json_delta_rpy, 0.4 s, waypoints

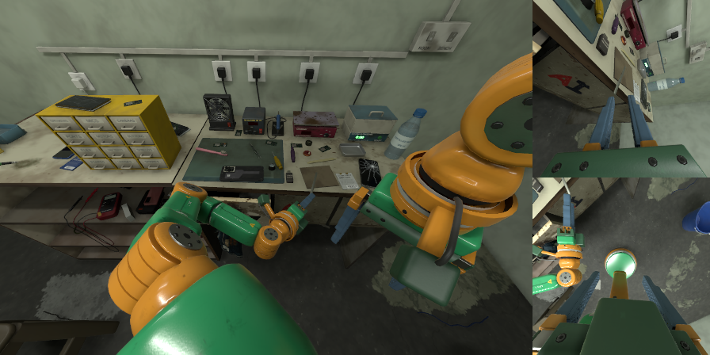R 278 20 219, 0 0 -100, 0 -100 0, 80. L 432 197 34, 92 13 -36, 38 -22 90, 24. Camera 109 58 492, 48 48 -73, 71 -70 0

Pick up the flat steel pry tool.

{"right": {"position": {"x": 0.1, "y": -0.2, "z": -0.1}, "rotation": {"roll": 0.1, "pitch": -0.1, "yaw": 0.0}}, "left": {"position": {"x": 0.8, "y": 0.8, "z": -24.3}, "rotation": {"roll": -11.4, "pitch": -19.9, "yaw": 18.8}}}
